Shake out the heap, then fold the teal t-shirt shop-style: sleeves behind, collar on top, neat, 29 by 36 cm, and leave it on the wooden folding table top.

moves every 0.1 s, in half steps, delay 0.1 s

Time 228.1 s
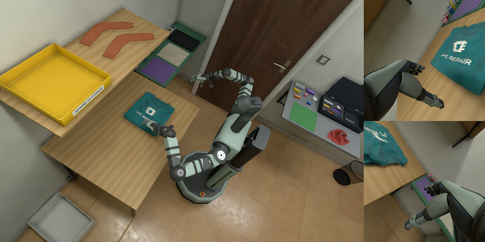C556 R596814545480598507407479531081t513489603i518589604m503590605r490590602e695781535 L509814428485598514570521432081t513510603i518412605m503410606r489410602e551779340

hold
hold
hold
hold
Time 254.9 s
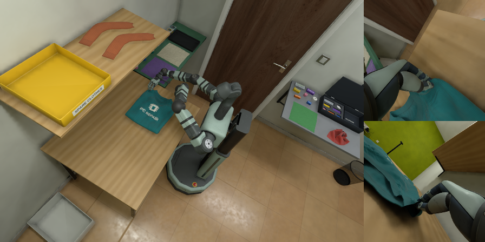C556 R506844540460573445457432441000t511531605i516542605m502542606r489538602e594808549 L559845507472590466452456424000t513471606i517458605m506459607r490461603e551766444

R507508496 L499510501501500501500
R507506496 L501508501
R504504496 L500506500501500501500
R503502497
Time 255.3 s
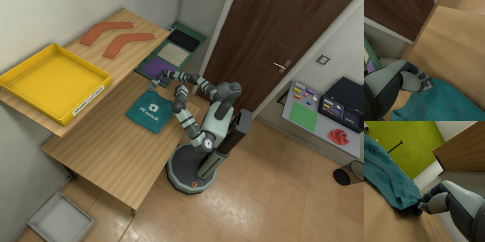C556 R506847540459573445456432441000t511531605i516542605m502542606r489538602e596808549 L559847508471590467453456424000t513471606i517458605m506459607r490461603e551767445

hold
hold
hold
R502496496501502499500t504522491i500488495m502493496r500501500 L503500497501500499500t502475490i500512495m498508495r500499500
Rt503515495i501493497m501496497r500503500 L503500497503500497500t501481494i500507497m498505496r500498500
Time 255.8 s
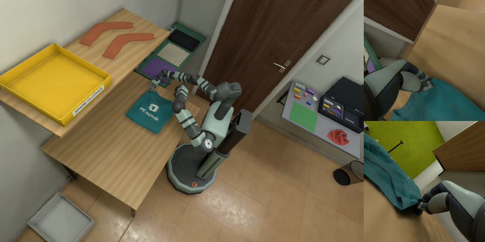C556 R506847540460573445456432441000t511531605i516542605m502542606r489538602e595809549 L558847508471590467453456423000t513471606i517458605m506459607r490461603e551767445

R501496499t502503499i501505501m501503499r500507500 L504500496504500496500t500494497i502497500m497497498r500493500
Rt501496499i500510500m500509499r500510500 L504498496504500496500t500501499i503492501m499491499r500490500
R500498497t501492499i499515500m500513499r500512501 L503498497504500496500t500507498i502486500m499489498r500488500
R500498497501502501500t501488499i499517499m500515499r500512500 L503498497503500497500t500512499i501485499m499485499r500488500
